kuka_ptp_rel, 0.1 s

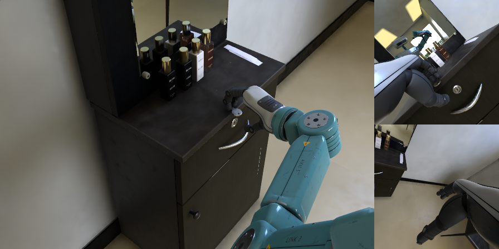R joints 126 33 -79 119 68 -97 83, 583 -93 829, 0 0 -100, 100 0 0, 96, tips 15 -12 123, 21 106 124, 4 106 125. L joints 51 18 -39 85 -42 -72 80, 727 266 552, 48 33 -82, -67 -47 -58, 46, tips 15 -16 124, 21 -78 126, 4 -77 125. Torso joints 25. Camera 47 436 1186, 72 -6 -69, -9 -100 -2

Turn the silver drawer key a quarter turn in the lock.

L: PTP_REL {A1 0.13, A2 -0.06, A3 -0.10, A4 -0.32, A5 -0.44, A6 0.14, A7 0.20}
L: GRIP(36.9)
L: SET_thumb({thumb_x 0.0, thumb_y -1.2, thumb_z 0.0})
L: SET_index({index_x 0.0, index_y 2.8, index_z 0.0})
L: SET_middle({middle_x 0.0, middle_y 3.1, middle_z 0.0})
